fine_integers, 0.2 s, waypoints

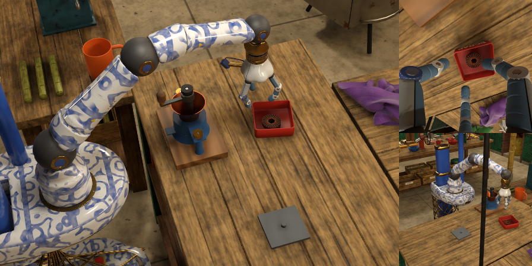R 647 86 948, 3 1 -100, 86 51 3, 63, tips 0 -40 147, 34 20 146, -34 20 146. Base. Camera 179 -1192 2295, 15 66 -74, 96 -27 -5
64678,8600,94829,15404,27149,298,6272,0,-3950,14674,3392,1989,14622,-3395,1972,14622,0,0,0

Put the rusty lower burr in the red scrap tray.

done
